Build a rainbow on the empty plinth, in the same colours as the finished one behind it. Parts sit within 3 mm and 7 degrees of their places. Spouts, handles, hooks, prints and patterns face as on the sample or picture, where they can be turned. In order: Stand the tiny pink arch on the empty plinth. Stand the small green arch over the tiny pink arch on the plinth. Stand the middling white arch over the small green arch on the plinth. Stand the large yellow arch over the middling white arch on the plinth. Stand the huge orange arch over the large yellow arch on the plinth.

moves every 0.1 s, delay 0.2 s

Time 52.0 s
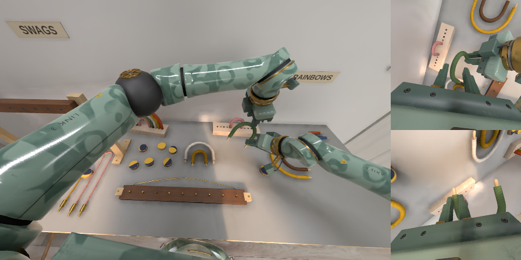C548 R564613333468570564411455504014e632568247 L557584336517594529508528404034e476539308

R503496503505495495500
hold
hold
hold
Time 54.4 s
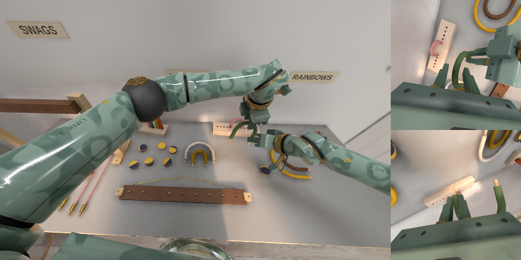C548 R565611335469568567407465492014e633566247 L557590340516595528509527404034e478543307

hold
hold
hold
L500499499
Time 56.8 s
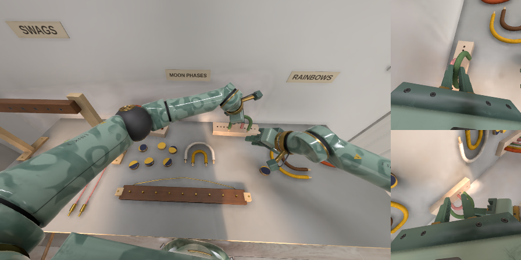C548 R560607330465572560418445517026e633565247 L559602363552574543502549413014e465562309

R484507506491510511500
R485505506491510510500
R487505504492509508500
R491504503494506506500
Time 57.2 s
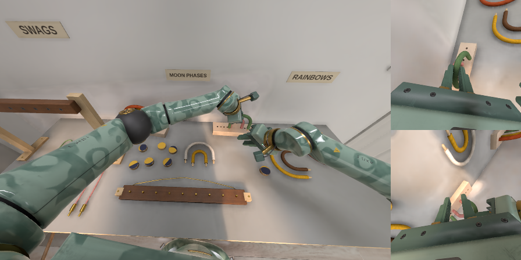C548 R554610333462574555432437537026e628570253 L559603365555571544502551414014e464564308

R495502501497503503500
R498500500499501501500
R499499500
R500499500500500500500
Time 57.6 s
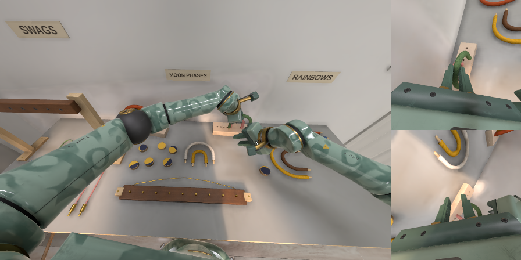C548 R550611334461575553440435547026e625573256 L559603365555571544502551414014e464564308

hold
L500500501
L500501504
L499502508501499500500
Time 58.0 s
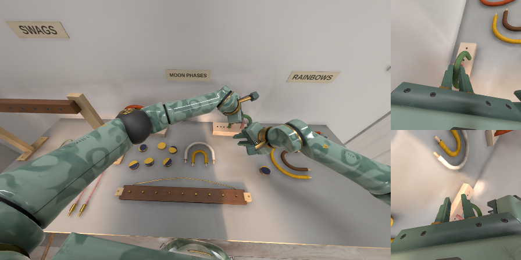C548 R550611334461575553440435547026e625573256 L559603365555571544502551414014e464564308

L499502512
L500502514
L501502513
L501503510
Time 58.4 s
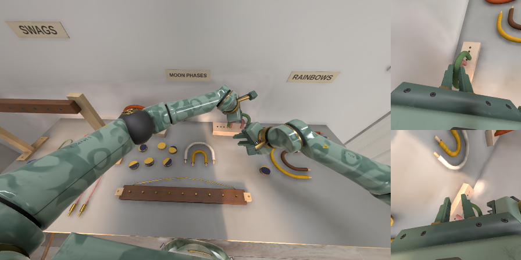C548 R550611334461575553440435547026e625573256 L559604369554571545503552414014e466564308

L501503505
L500502501
hold
hold
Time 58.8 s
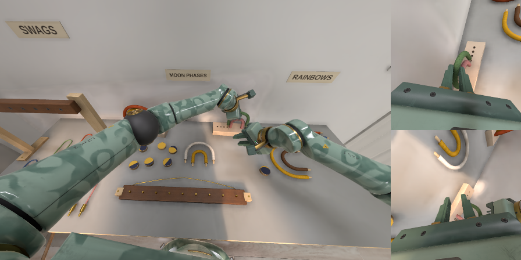C548 R550611334461575553440435547026e625573256 L559606373554571545503552414014e470563306

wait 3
L499500499
L499501499
L499503499
L499504500
L500504500
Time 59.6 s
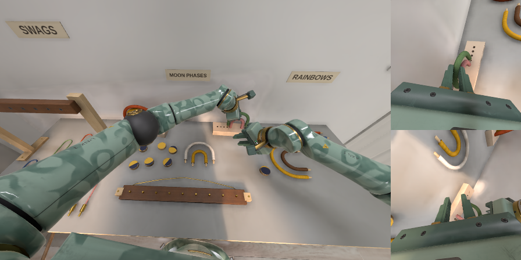C548 R550611334461575553440435547026e625573256 L559606372554571545503552415014e470564306

L500504499
L500504499
L500504499
L500504499
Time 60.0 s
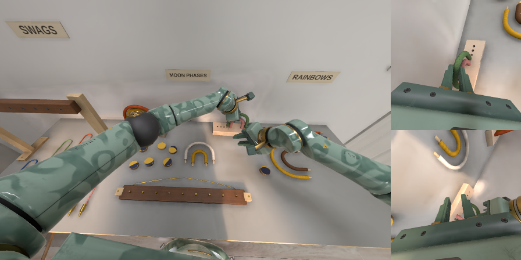C548 R550611334461575553440435547026e625573256 L559608372554571545503552414014e470565306

L500504499
L500504500
L500503500
L499502499
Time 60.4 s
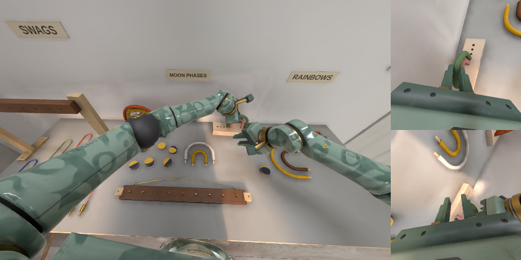C548 R550611334461575553440435547026e625573256 L559610372554571545503552415014e470566305

hold
hold
hold
L500501500500500500514
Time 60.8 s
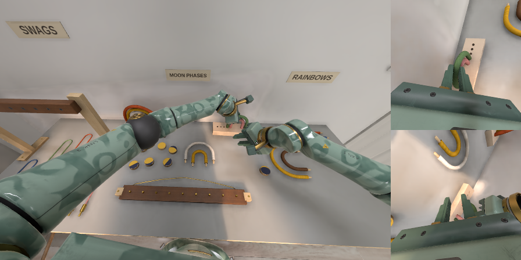C548 R550611334461575553440435547026e625573256 L559611372555571545503552415014e470566305

hold
hold
hold
R499500501499501501500 L499503498
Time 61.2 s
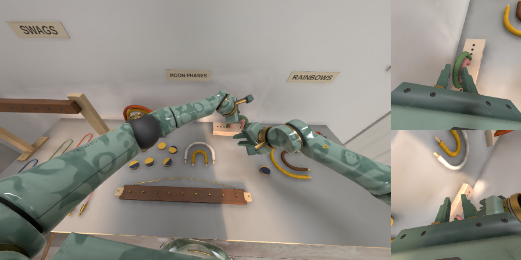C548 R551611334461575553440435547026e625573256 L559610373555570545503553415027e471566306

R497501501498502502500 L497500497
R493502503496505504500 L493495495
R489504504493508507500 L489485492499500500500
R485505505491510508500 L486479491496500499500e479496506
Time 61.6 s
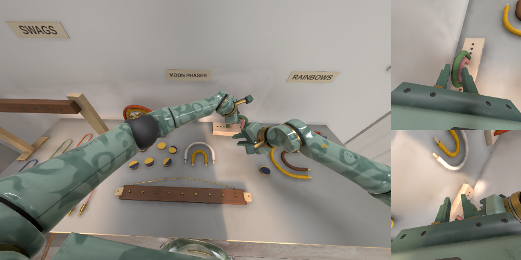C548 R550612334460576552442435550026e624574256 L558610372555571545503552415028e469566306

R484506506490511509500 L486475494493499497500
R484507506489511509500 L487473498489498495500
R485508506489511509500 L488471501486498495500
R485506506489511508500 L488470502485498495500
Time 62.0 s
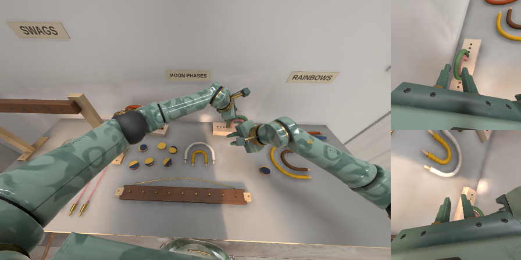C548 R544615337458577548459437566026e619577260 L553601369556572541505546411028e461565309

R484506506489511508500 L488470502485498495500
R484506506489512508500 L490475501487499496500
R484507506489512508500 L493483500491499497500
R484506506489512508500 L497490500495499498500
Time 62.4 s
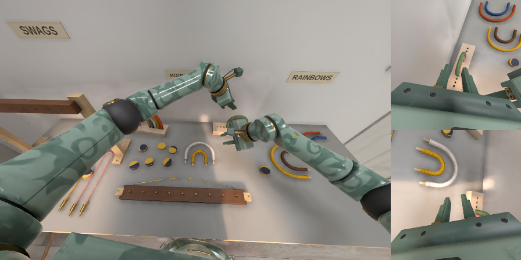C548 R537618340455579542479445581026e612581265 L548589370561575526511525404028e458558311

R484506506489511507500
R485506506489511507500
R485506506489512507500e480509507
R485506506489512507500
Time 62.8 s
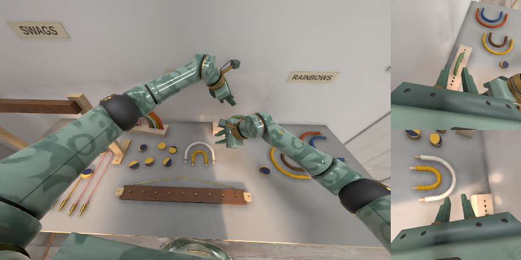C548 R530621343453581536499459591026e605584269 L546586370562575522512518402028e457556312

R484506506488512506500
R484506506488512506500 L499499500
R484506506489512506500
R485507506489512505500
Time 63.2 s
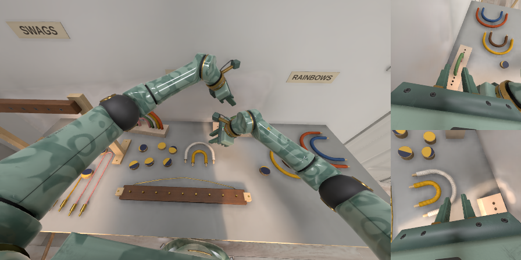C548 R525623345451581531517474595026e596587272 L546586370562575522512519403028e457556312

R486506506489512505500 L500499499
R488504505491510504500
R492503503493506503500
R495501501496503501500
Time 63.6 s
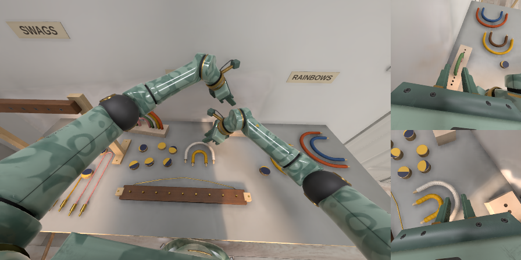C548 R517627348449582525537495593026e588588275 L546586370562575522512519403028e457555312

R498500500
R499499500500501500500
hold
hold
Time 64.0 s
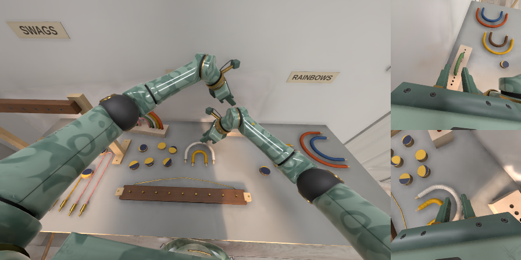C548 R516627349449583523541500591026e585588277 L546586370562575522512519403028e457555312

R500500499
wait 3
R501504500
R502509500
R503515500
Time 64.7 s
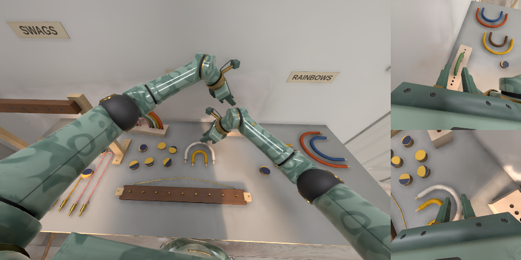C548 R516628349448582523541500591026e585588277 L546586370562575522512519403028e457555312

R503518500
R502517500
R501513500
R500509500
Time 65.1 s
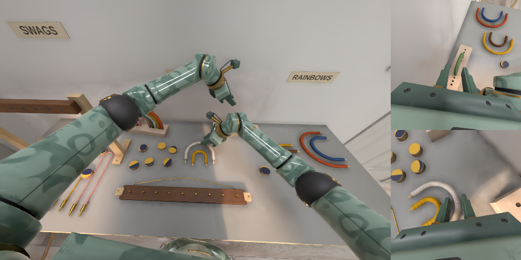C548 R517634349448582523541500591026e584590276 L546586370562575522512519403028e457555312

R500506500
R500503499
hold
hold
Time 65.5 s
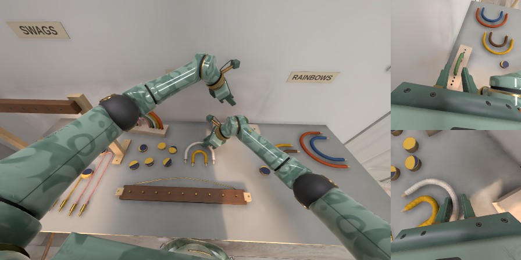C548 R517638349448582523542500591026e583591275 L546586370562575522512519403028e457555312

R500499500501500499474
hold
R500499500500500500500
R500500500
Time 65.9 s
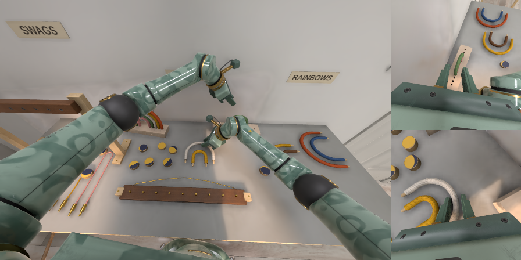C548 R517638349449583524541499591014e583591275 L546586370562575522512519403028e457555312

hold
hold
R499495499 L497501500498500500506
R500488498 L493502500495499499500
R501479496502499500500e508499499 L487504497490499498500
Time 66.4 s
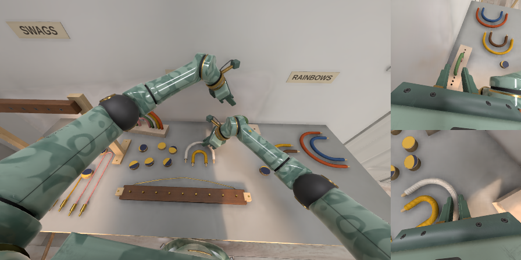C548 R517638349449583524541500591014e583591275 L546586370562575522512519403028e457556312

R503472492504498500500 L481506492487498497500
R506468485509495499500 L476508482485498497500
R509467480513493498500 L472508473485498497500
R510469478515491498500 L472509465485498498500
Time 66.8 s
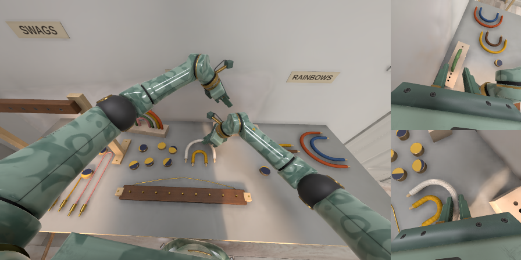C548 R517630348449582526540497591015e586590274 L541587369564576514514506401034e454557312

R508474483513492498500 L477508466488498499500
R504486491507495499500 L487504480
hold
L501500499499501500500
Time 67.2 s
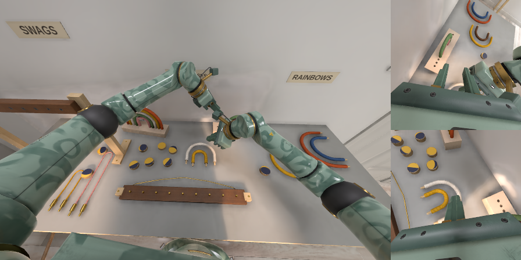C548 R521617340448578536530477593000e598589269 L530591356566575501518486403034e439563311

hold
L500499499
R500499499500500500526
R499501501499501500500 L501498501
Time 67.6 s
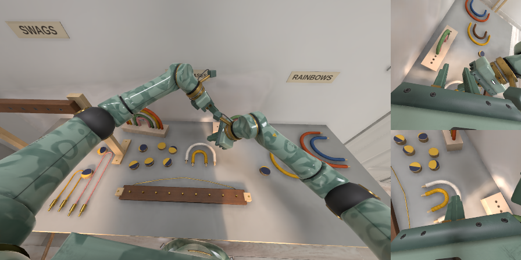C548 R521617339448577536528475593000e599589269 L529592355566575499517484403034e438564310

R499504503497503501500 L504495503498500500500
R497509506494505502500 L508490506497501501500
R496514509491508503500 L512485510495501501500
R496517512489510503500 L511484510495501501500
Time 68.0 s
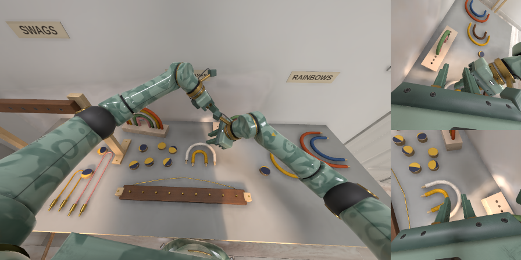C548 R521617340448577536530477593026e598589269 L530591355566575498517482403034e439563311

R495518512488511503500 L508488508497501501500
R496514510490509502500 L505493504
R497509507493506501500
R499505504497504501500 L500499500500500500500
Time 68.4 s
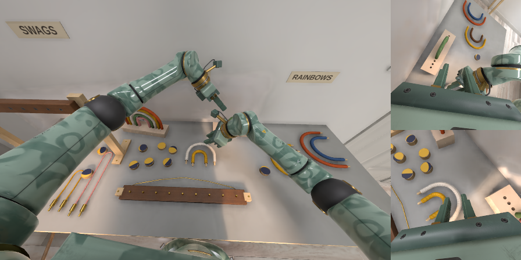C548 R519624345449580530543493590026e591590272 L534585359565576492516477404034e448556312

hold
R500500500
L500499499
hold
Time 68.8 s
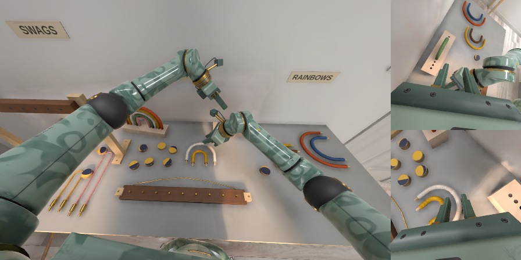C548 R519627347449581528549500587026e588590273 L535585360565576492515476404034e450555313

hold
R501504500
R501509500
R501515500499500499500
R501517501
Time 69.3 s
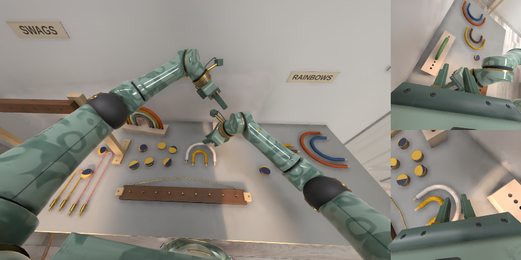C548 R519629347449581529549500587026e588591273 L535585360565576492515476404034e450555313

R501516500
R500514499
R500510500
R500506500
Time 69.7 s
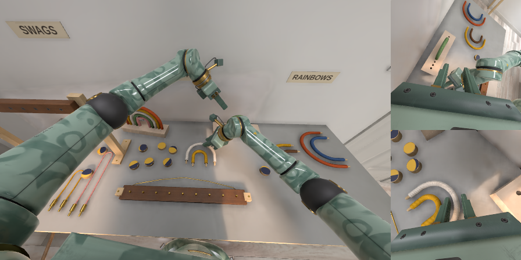C548 R519635347450582528549500587026e587592272 L535585360565576492515476404034e450555313

hold
hold
R500500499500500500474
hold
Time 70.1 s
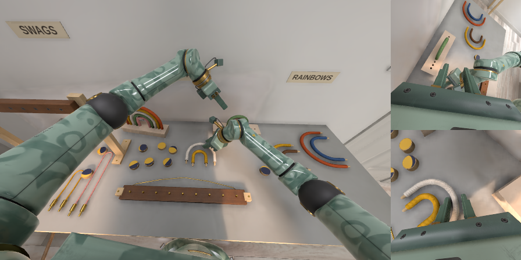C548 R519638347450582528549500587026e586593272 L535585360565576492515476404034e450555313

hold
R500499500
hold
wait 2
R500495499 L495497497499500500500
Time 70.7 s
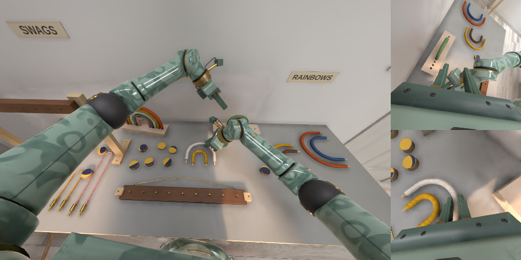C548 R519638347450582528549500587014e586593271 L535585360565576492515476404034e450555313

R501489500 L488495493498500501500
R504482501501499500500 L479495487496500501500
R509477503502498500500 L473499482494501501500
R521476507504497499500e515492501 L472508477494502501500
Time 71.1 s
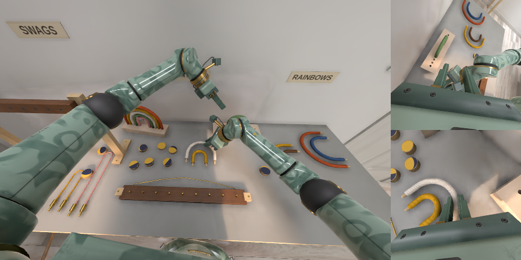C548 R520635348450582528549500587014e587592272 L531583358564576490516475405034e447555313

R533477511506496499500 L475517474494502502500
R540478513508495499500 L480524475494501502500
R543477513510494498500 L486527477495501501500
R541477512512493498500 L491523483496501501500
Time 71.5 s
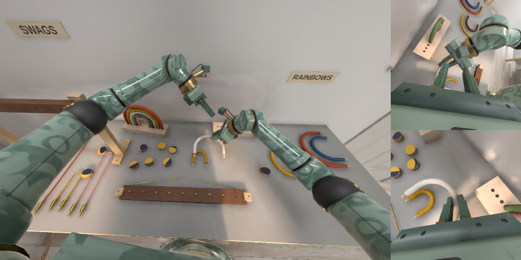C548 R530625351449580531544493589014e593589272 L521588349563576483515467407034e434559311

R537475510513493497500 L495515489
R528475505514492497500 L498507494
R517475500514492496500 L499502497499501500500
R503478494515492496500
